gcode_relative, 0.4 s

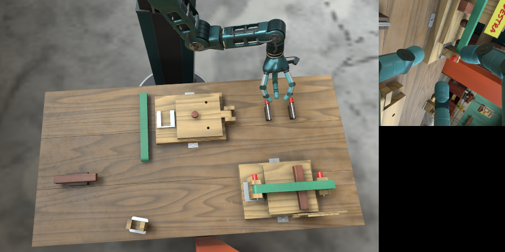R 244 448 161, 83 19 -52, 55 -12 83, 47, tips 0 -31 153, 28 16 152, -28 16 153. Base. Camera 715 165 1221, -30 -3 -95, -8 100 -1

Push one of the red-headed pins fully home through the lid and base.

G91 G1 X-30.8 Y36.9 Z7.1 A15.2 B9.2 C-24.4 S46.6
